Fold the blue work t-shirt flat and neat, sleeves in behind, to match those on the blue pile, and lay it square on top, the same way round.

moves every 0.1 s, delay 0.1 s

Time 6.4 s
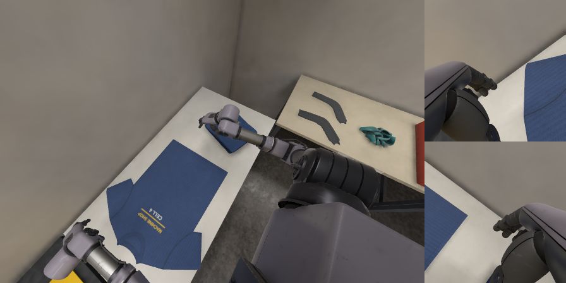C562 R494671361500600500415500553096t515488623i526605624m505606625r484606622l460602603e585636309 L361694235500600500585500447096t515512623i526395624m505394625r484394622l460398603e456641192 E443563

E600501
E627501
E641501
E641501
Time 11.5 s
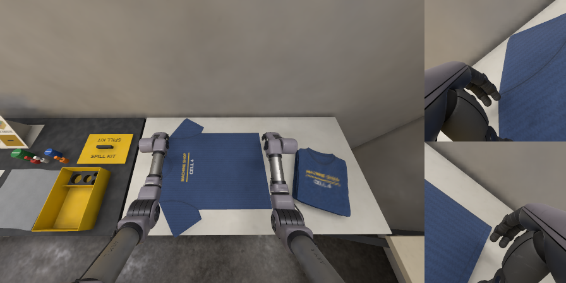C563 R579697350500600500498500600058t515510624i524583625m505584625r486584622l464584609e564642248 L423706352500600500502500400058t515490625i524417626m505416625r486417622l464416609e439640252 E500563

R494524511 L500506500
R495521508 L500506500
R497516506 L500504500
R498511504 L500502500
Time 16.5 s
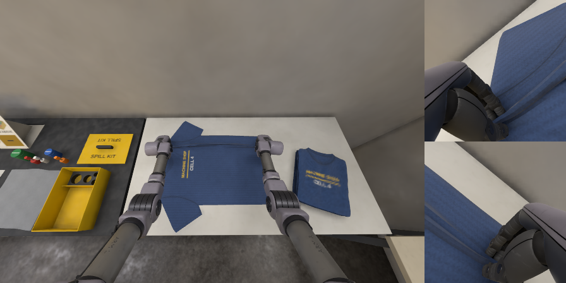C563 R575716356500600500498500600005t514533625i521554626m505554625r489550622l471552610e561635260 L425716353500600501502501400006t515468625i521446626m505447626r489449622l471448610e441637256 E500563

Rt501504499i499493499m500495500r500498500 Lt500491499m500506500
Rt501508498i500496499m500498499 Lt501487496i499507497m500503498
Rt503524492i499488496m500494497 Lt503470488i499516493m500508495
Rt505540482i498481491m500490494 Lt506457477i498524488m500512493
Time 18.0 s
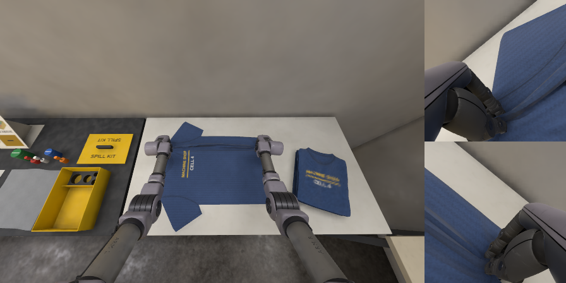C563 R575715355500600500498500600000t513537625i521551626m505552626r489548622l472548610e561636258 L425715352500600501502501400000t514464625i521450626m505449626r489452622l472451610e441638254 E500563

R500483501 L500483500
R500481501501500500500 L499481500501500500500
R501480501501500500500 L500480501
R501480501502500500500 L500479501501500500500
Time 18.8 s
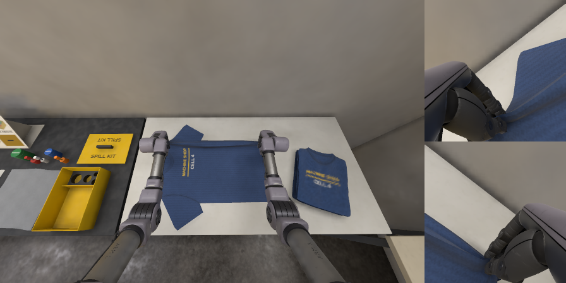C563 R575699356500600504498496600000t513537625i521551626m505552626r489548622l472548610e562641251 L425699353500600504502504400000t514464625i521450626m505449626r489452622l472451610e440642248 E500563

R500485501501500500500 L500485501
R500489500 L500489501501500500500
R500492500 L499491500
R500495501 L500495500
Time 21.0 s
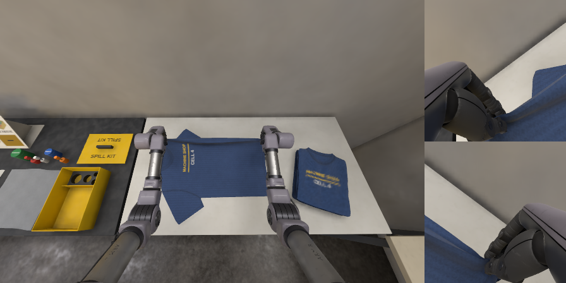C563 R575688357500600507498493600000t513537625i521552626m505552626r489548622l472548610e563641250 L425688354500600507502507400000t514464625i521450626m505449626r489452622l472451610e440642247 E500563

R500483504502500500500 L500483503
R500482504502500500500 L500482504502500500500
R500479505503500500500 L500479505503500500500
R500478505503500500500 L499478504503500500500
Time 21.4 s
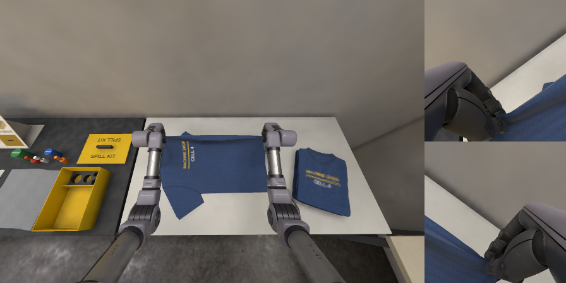C563 R575682358500600510498490599000t513537625i521552626m505552626r489548622l472548610e563641250 L425682355500599510502510401000t514464625i521450626m505449626r489452622l472451610e440642247 E500563

R500477504503500500500 L499476504503500500500
R500475505503500500500 L500476505503500500500
R500475506503500500500 L500475506503500500500
R501475506503500500500 L500475506503500500500
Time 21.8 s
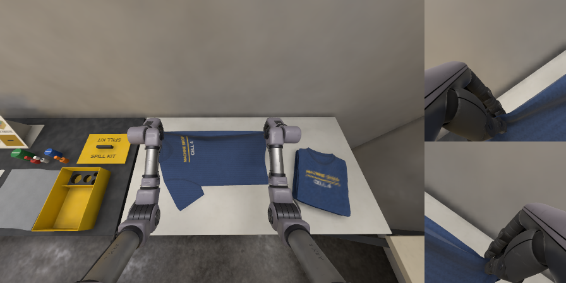C563 R575672360500599514498486599000t513537625i521552626m505552626r489548622l472548610e563641251 L425672357500599515502515401000t514464625i521449626m505449626r489452622l472451610e439642248 E500563

R501475506503500500500 L500474506503500500500
R500475506503500500500 L500475506503501500500
R500475506502500500500 L499475506503501500500
R500475506502500500500 L499475506503500500500
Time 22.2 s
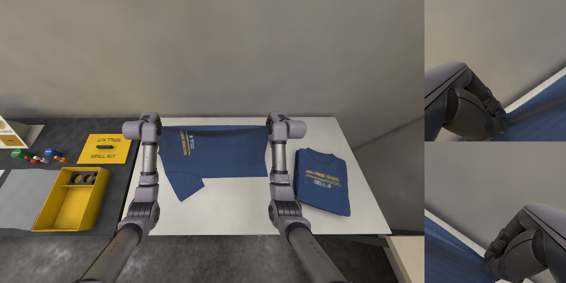C563 R575660363500598519498481598000t513537625i521552626m505552626r489548622l472548610e564639254 L424660360500598520501520402000t514464625i521449626m505449626r489452622l472451610e439640251 E500563

R500475506503500500500 L500475506
R500475506503499500500 L501476506502500500500
R500476506503499500500 L500475507503500500500
R501476507503500500500 L500475507503500500500
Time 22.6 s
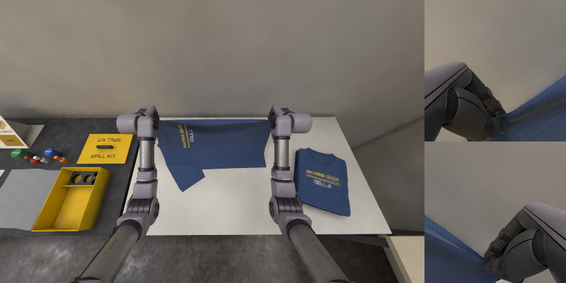C563 R575650366500597523498477597000t513537625i521552626m505552626r489548622l472548610e564637257 L424650363500597523502523403000t514464625i521449626m505449626r489452622l472451610e439638255 E500563

R501475507503500500500 L499475506503500500500
R500475507503500500500 L500475506503500500500
R500475506 L500476507503500500500
R500476506502500500500 L500476507502500500500
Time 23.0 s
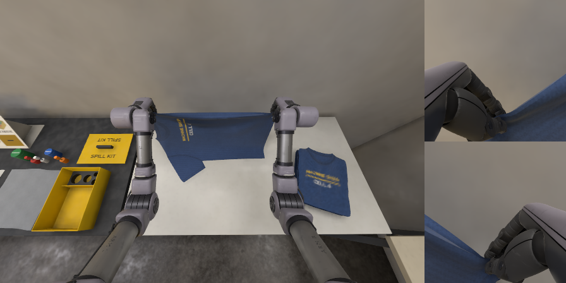C563 R575640369499596527498473596000t513537625i521552626m505552626r489548622l472548610e564634261 L424639366500596527502527404000t514464625i521449626m505449626r489452622l472451610e438635258 E500563

R500475507503500500500 L500475507502500500500
R500476508503500500500 L500475507503500500500
R500476508503500500500 L500476507503500500500
R500476507503500500500 L500476507503500500500
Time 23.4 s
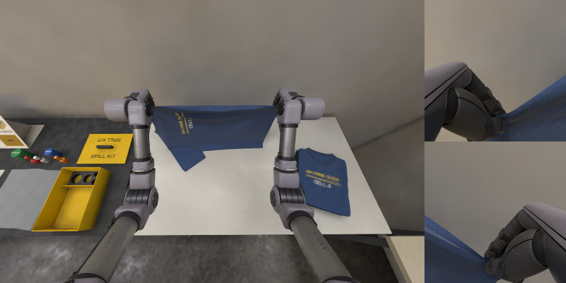C563 R575631372499595530498470595000t513537625i521552626m505552626r489548622l472548610e564631264 L424630368500595530502530405000t514464625i521449626m505449626r489452622l472451610e438632262 E500563

R500475507 L499475508503500500500
R500475507502500500500 L499475508
R500475508503500500500 L500475508502500501500
R500476508503500500500 L500476508503500501500
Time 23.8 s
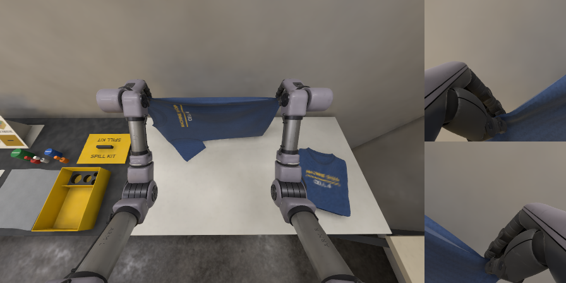C563 R575620375499594533498467594000t513538625i521552626m505552626r489548622l472548610e564627269 L424620372500594533502533406000t514464625i521449626m505449626r489452622l472451610e438628266 E500563

R501476508502500500500 L500477508503500500500
R500475509502500500500 L499476508
R500476509502500500500 L500475508502500500500
R500476508503500500500 L500476508503500500500
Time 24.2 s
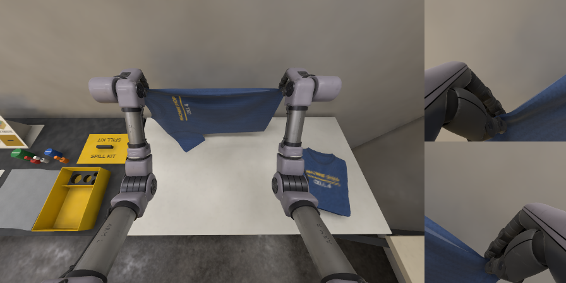C563 R575609379499593537498463593000t513538625i521552626m505552626r489548622l472548610e564620275 L424609375499593537502537407000t514464625i521449626m505449626r489452622l472451610e438621272 E500563

R500477508 L500477508
R500479508502500500500 L500478508502500500500
R500479508502500500500 L500479507502500500500
R500481506502499500500 L500482506502500500500
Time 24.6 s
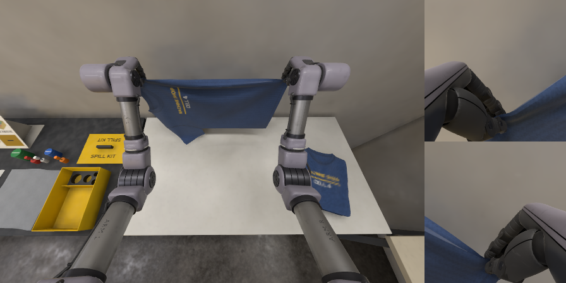C563 R575600382499592540499460592000t513538625i521552626m505552626r489548622l472548610e563614279 L424599379499592540502540408000t514464625i521449626m505449626r489452622l472451610e439615277 E500563

R500485505502499500500 L499484506502500500500
R500486505 L499485506
R500488505 L500487505501500500500
R500489504501500500500 L500490504501500500500i498527486
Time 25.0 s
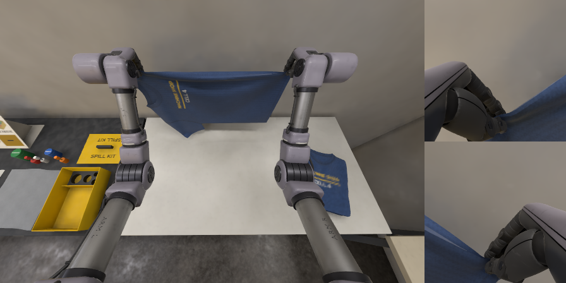C563 R575594384499591541498459591000t513538625i521552626m505553626r489548622l472548610e563611281 L424594381499591541502541409000t514464625i521449626m505449626r489452622l472451610e438612279 E500563

R501492503 L500492503
R501494502 L500494502
R500496501 L500497501
hold
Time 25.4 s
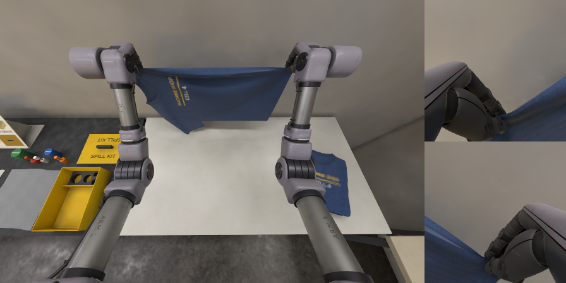C563 R575591385499591542498458591000t513538625i521552626m505553626r489548622l472548610e563608283 L424591382499591542502542409000t514464625i521449626m505449626r489452622l472451610e439609280 E500563

R500500500
hold
hold
hold
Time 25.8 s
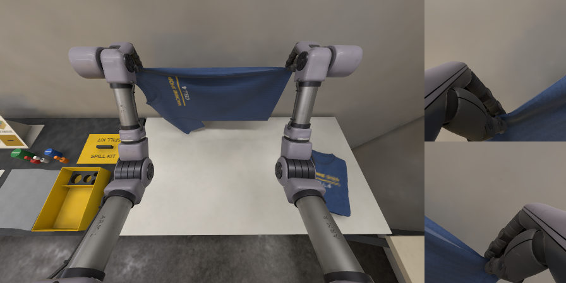C563 R575591386499591542498458591000t513538625i521552626m505553626r489548622l472548610e563608283 L424591382499591542502542409000t514464625i521449626m505449626r489452622l472451610e439609281 E500563

L499499500
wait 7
R500498500 L500498500
R500495500 L500495500
R500493500 L500493500
R500492501 L499492500
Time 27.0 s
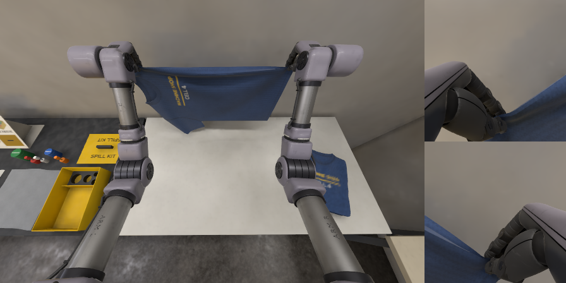C563 R575590385499591542498458591000t513538625i521552626m505553626r489548622l472548610e563607283 L424589382499591542502542409000t514464625i521449626m505449626r489452622l472451610e438608281 E500563

R500491500 L499492500
R500491500 L500492500
R500492500 L500492500
R500493500 L500493500
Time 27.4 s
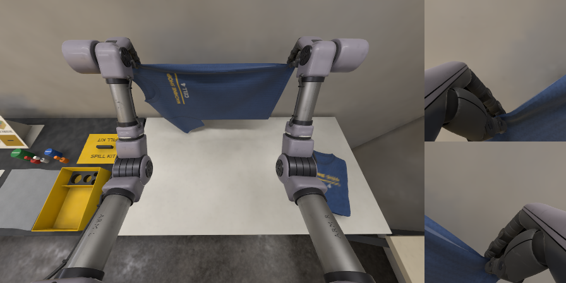C563 R575586385499591542498458591000t513538625i521552626m505553626r489548622l472548610e563605284 L424586382499591542502542409000t514464625i521449626m505449626r489452622l472451610e438606282 E500563

L499495500
R501499499 L500499498
R501504494i498473486 L500504494
R501508489 L500509489
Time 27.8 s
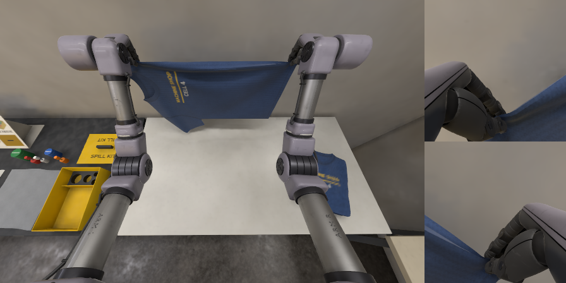C563 R575585385499591542498458591000t513538625i521552626m505553626r489548622l472548610e563605284 L424585382499591542502542409000t514464625i521449626m505449626r489452622l472451610e438607282 E500563

R500513484 L500513484
R500514482 L500514483
R500516482 L500515482
R500515483 L500515483
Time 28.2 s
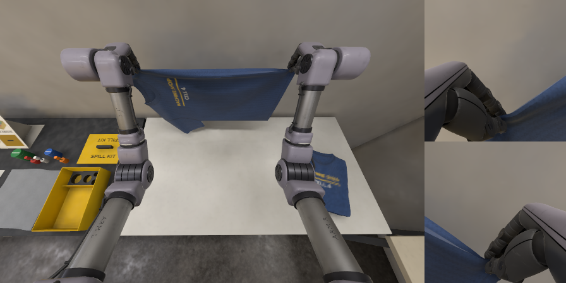C563 R575591378499591542498458591000t513538625i521552626m505553626r489548622l472548610e564614279 L424590375499591542502542409000t514464625i521449626m505449626r489452622l472451610e438615277 E500563

R501515484 L500515484
R501515483 L500515483
R500516482499500500500 L500516483
R500517482 L499517482499500500500
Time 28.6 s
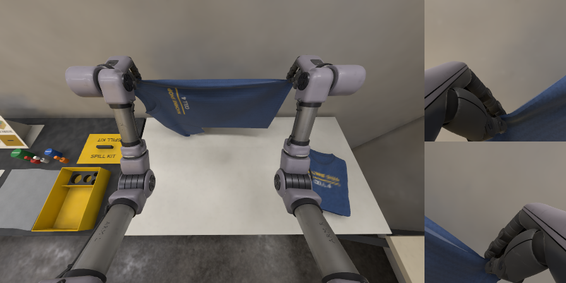C563 R575597371499591542498458591000t513538625i521552626m505553626r489548622l472548610e565621273 L424597368499591542502542409000t514464625i521449626m505449626r489452622l472451610e437622271 E500563

R500518482499500500500 L499518481498500500500
R500518482498500500500 L500518481
R500518481 L500519481498500500500
R501519480498500500500 L500519481
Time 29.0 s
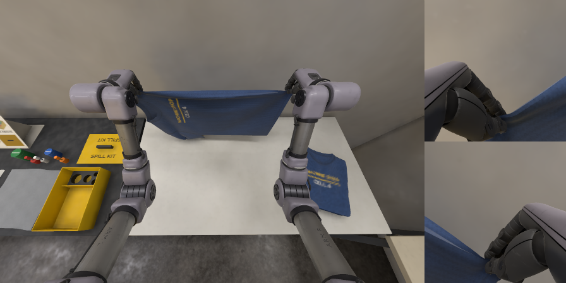C563 R575604364499592540498460592000t513538625i521552626m505553626r489548622l472548610e567629266 L424604360499591541502541409000t514464625i521449626m505449626r489452622l472451610e437630264 E500563

R501519480 L500519481498500500500
R500520480498500500500 L500520480498500500500
R500519480498500500500 L499520480498501500500
R500520480498500500500 L499520480498501500500
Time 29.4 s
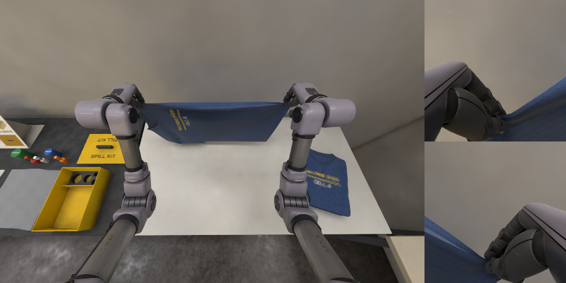C563 R575613355499592538498462592000t513538625i521552626m505553626r489548622l472548610e568636258 L424612352499592539502539408000t514464625i521449626m505449626r489452622l472451610e435636256 E500563

R500521479498500500500 L500521479497500500500
R501520479498500500500 L500521479
R501520479497499500500 L500521479498500500500
R500521479 L500521479497500500500
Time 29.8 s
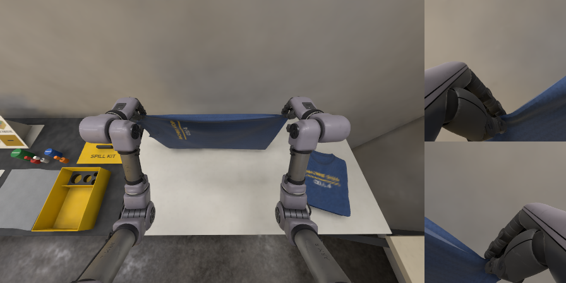C563 R576621346499593536498464593000t513538625i521552626m505553626r489548622l472548610e571641248 L424621343500593536502536407000t514464625i521449626m505449626r489452622l472451610e434643245 E500563

R500521480498500500500 L500520480
R500521480497500500500 L500520480498500500500
R500521479497500500500 L500521479498500500500
R501520479498500500500 L500521479497500500500
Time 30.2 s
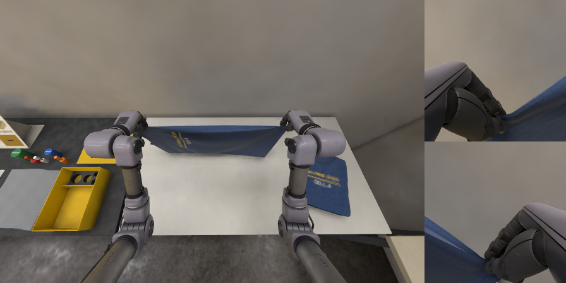C563 R576629338499594533498467594000t513538625i521552626m505553626r489548622l472548610e572645240 L425629335500594533502533406000t514464625i521449626m505449626r489452622l472451610e434646237 E500563

R501521479498500500500 L499521479
R500521479498500500500 L500521479498500500500
R500521479498500500500 L500521479498500500500
R500520479498500500500 L500520479498500500500
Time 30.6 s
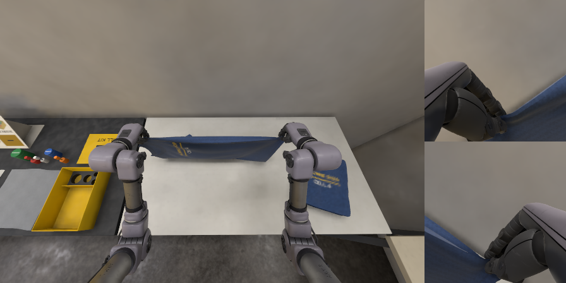C563 R576639328499595530498470595000t513538625i521552626m505553626r489548622l472548610e575649225 L425639325500595530502530405000t514464625i521449626m505449626r489452622l472451610e433650223 E500563

R500520479498500500500 L500520480498500500500
R500520479498500500500 L500520479498500500500
R501520479498500500500 L500520479498500500500
R501520480498500500500 L500520479498500500500
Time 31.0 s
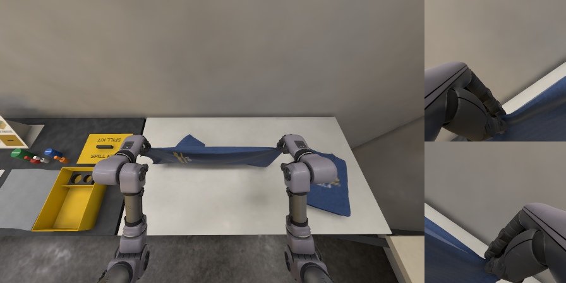C563 R576647319499596527498473596000t513538625i521552626m505553626r489548622l472548610e577650212 L425647316500596528502528404000t514464625i521449626m505449626r489452622l472451610e432652211 E500563

R500520480 L500519480
R500519480499499500500 L499519480498500500500
R500519479498499500500 L499520480
R501518481 L500519481499500500500
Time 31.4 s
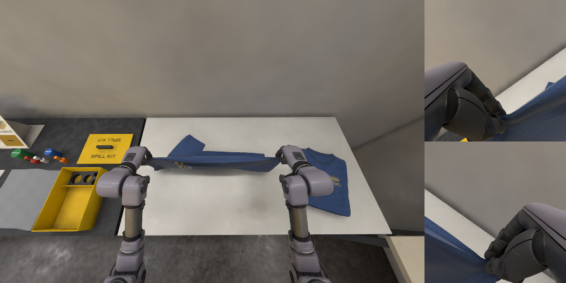C563 R576656311499597525498475597000t513538625i521552626m505553626r489548622l472548610e578650200 L425656307500597525502525403000t514464625i521449626m505449626r489452622l472451610e432652199 E500563

R501518481499500500500 L500519481499500500500
R500519480499500500500 L500518480498500500500
R500519480498500500500 L500518480
R500519480 L500519480
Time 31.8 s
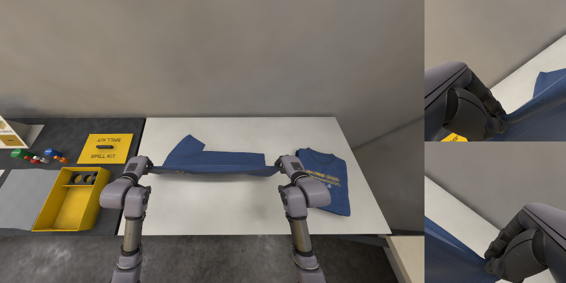C563 R577663303499597524498476597000t513538625i521552626m505553626r489548622l472548610e579648192 L425663300500597524502524403000t514464625i521449626m505449626r489452622l472451610e432650190 E500563

R501518480 L500519480499500500500
R501518480499500500500 L500519480
R500519480 L500519481498500500500
R500519480498500500500 L500519480
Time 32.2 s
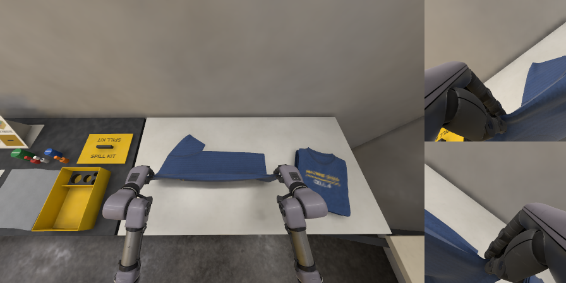C563 R577671294499598522498478598000t513538625i521552626m505553626r489548622l472548610e579645179 L425672291500597522502522403000t514464625i521449626m505449626r489452622l472451610e432647176 E500563

R500519480 L500518480
R500519480 L500518480499500501500
R500519480499500500500 L500519480
R500518480 L500519480498500500500
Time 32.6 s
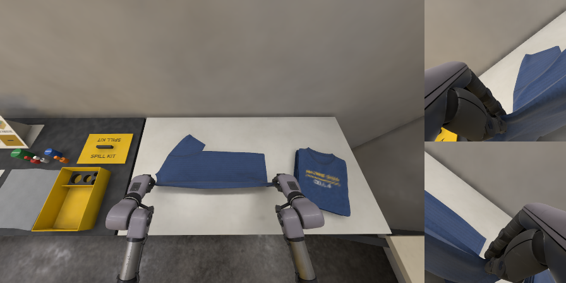C563 R577679285499598520498480598000t513538625i521552626m505553626r489548622l472548610e578641170 L426679282499598521502521402000t514464625i521449626m505449626r489452622l472451610e434643167 E500563

R500518480499500500500 L499518480
R501519480498500500500 L500518481
R501518480 L500519480499501500500
R501518480 L500519480
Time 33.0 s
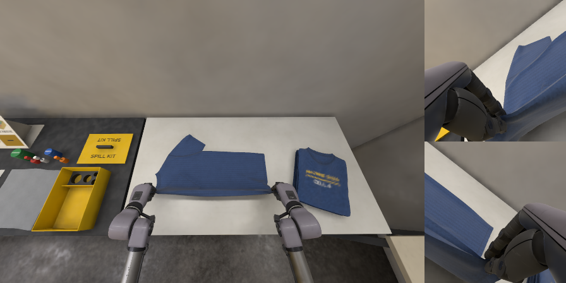C563 R577687277499598518498482598000t513538625i521552626m505553626r489548622l472548610e577637163 L426687274500598519502519402000t514464625i521449626m505449626r489452622l472451610e434639160 E500563

R500519480499500500500 L499519479499500500500
R500519480 L500518480
R500518480499500500500 L501519480498500500500
R500518480499500500500 L500519480
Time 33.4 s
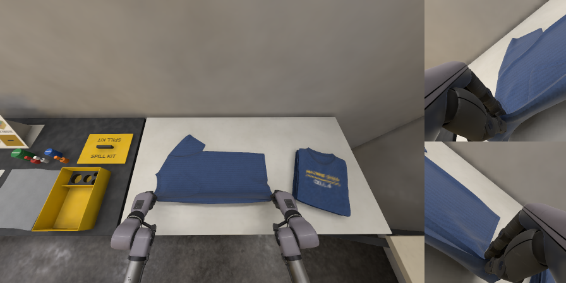C563 R577694270499598517498483598000t513538625i521552626m505552626r489548622l472548610e576635158 L426694266500598518502518402000t514464625i521449626m505449626r489452622l472451610e435636155 E500563

R500518480499500500500 L499518480
R501519480 L500518480499500500500
R501517481499500500500 L500518481
R500516482 L500517482499500500500
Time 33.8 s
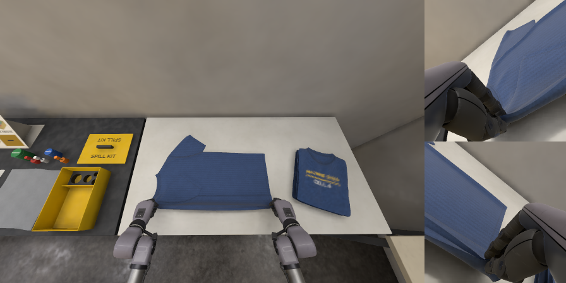C563 R578703260499599516498484599000t513538625i521552626m505552626r489548622l472548610e574631152 L426703257500599516502516401000t514464625i521449626m505449626r489452622l472451610e436632150 E500563

R500515484499500500500 L500515484
R500514485 L500513485499500500500
R501512487499500500500 L500512487
R500511488 L500511488
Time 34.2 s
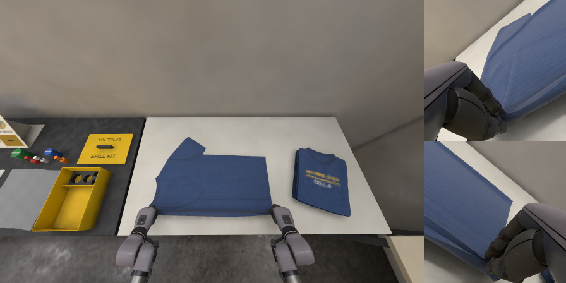C563 R578709253499599515498485599000t513538625i521552626m505552626r489548622l472548610e572629150 L426709250500599515502515401000t514464625i521449626m505449626r489452622l472451610e437630147 E500563

R500509490 L500509490499500500500
R500507491 L500508491
R500506493499500499500 L500506493
R500505495 L500505495
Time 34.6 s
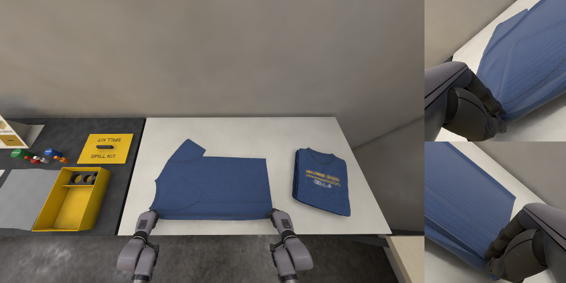C563 R578712249499599515498485599000t513538625i521552626m505552626r489548622l472548610e571628149 L426713246500599514502514401000t514464625i521449626m505449626r489452622l472451610e438629146 E500563

R500503497 L499502498
hold
hold
hold
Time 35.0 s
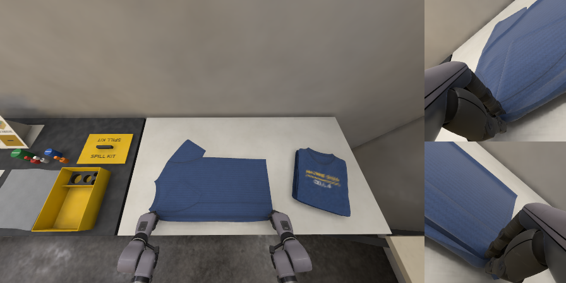C563 R578713248500599514498486599000t513538625i521552626m505552626r489548622l472548610e571628149 L426713245500599514502514401000t514464625i521449626m505449626r489452622l472451610e437628146 E500563

Rt508544475i498474487m500485492l500501500 L500500499t507456476i498526486m500513492
R501500499t506530486i499486494m500495496r499508501l498508501 L500500498t504470486i499514494m500504496r499493501l499494501
R501500497t503499498i501509500m500513499r498521502l495523502 L500500497t501500498i501490500m500484500r498479502l495478502
R500500496t502478499i502525499m500525500r497529500l494530500 L500500496t501520499i502474500m500472500r497471500l494470500
R500500496t502473500i503527499m500521500r498520499l496521498 L500500496t501527500i502475499m500476499r498480499
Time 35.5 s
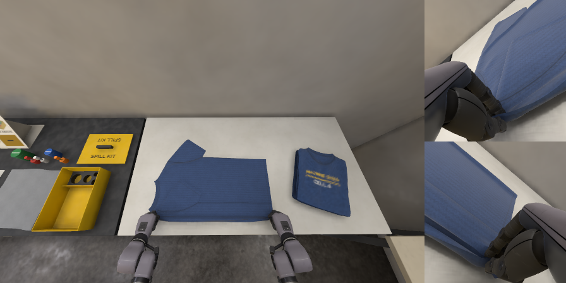C563 R578713247500599514498486599006t514538624i521558626m505560625r488562624l468564612e571627148 L426713244500599514502514401006t515462623i521444626m505439626r488438624l469436612e437628145 E500563

R500499497t501477500i502521498m500516499r499509498l498510498 L500500496i502479499m500486499l498490498
R500499496t500491500i501507499m500506499r499506499l499504499 L500499496t500509500i501492499r499494499l499496499
R500499496t500498500 L500499496t500501500
R500499496t500501500r500503500 L500499497
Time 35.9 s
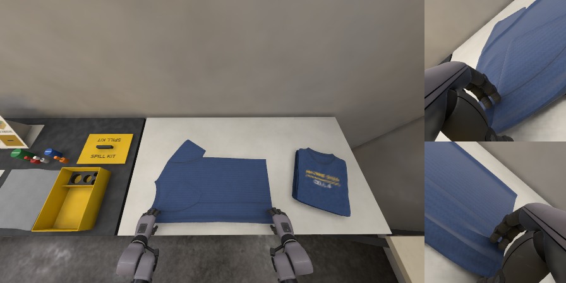C563 R578713246500599514498486599054t515512624i524582625m505580625r486579622l465580609e571626147 L426713243500599514502514401053t515488624i524420625m505420625r486421622l465420610e437627144 E500563

R500499497 L500499497
R500499497 L500499497
R500499497 L500498497
R500498498 L500498498
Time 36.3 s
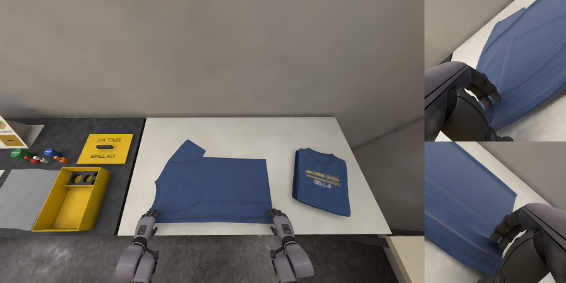C563 R578713245500599514498486599052t515513624i524581625m505580625r486581622l465581609e571626146 L426713242500599514502514401052t515487624i524420625m505420625r486419622l465419610e437626144 E500563

R500497498 L500498498
R500496498 L500497497
R500494498499500501500 L500494497499500500500
R500491498498500500500 L500491498498500500500
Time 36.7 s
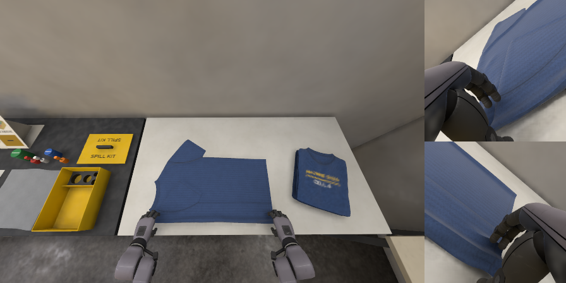C563 R578711243500599514498486599052t516513624i524581625m505580625r486581622l465581609e572624145 L426712240500599514502514401052t515487624i524420625m505420625r486419622l465419610e437624142 E500563

R500489498498500500500 L500488499498500500500
R499487499498500500500 L500487499498500500500
R500486500498500500500 L500487499498500500500
R500485501498500500500 L500485501498500500500
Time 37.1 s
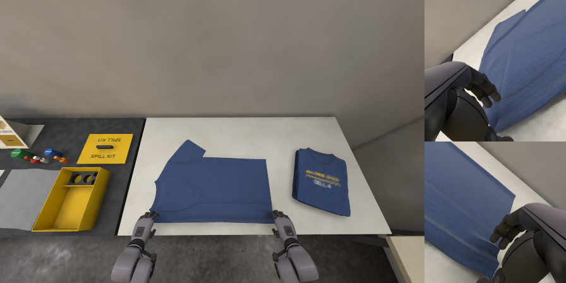C563 R578706243500599511498489599052t516513624i524581625m505580625r486581622l465581609e574622143 L426707240500599511502511401052t515487624i524420625m505420625r486419622l465419610e436622140 E500563

R500484502498500500500 L500484503498500500500
R500483503498500500500 L500483503498500500500
R500482504498500500500 L500482504498500500500
R500481505498500500500 L500481505498500500500
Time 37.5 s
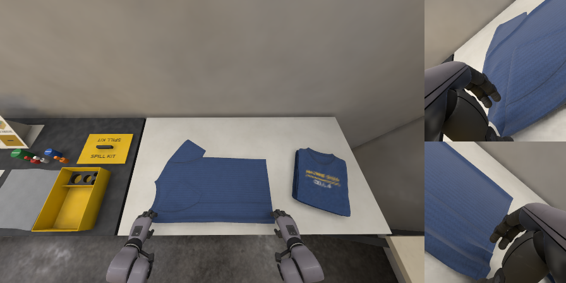C563 R578699244500600508498492600052t516513624i524581625m505580625r486581622l465581609e577619142 L426700240500600508502508400052t515487624i524420625m505420625r486419622l465419610e434621139 E500563

R500482506498500500500 L500482505498500500500
R500485505 L500486505
R500490503499500500500 L500490503499500500500
R500495502 L500494502
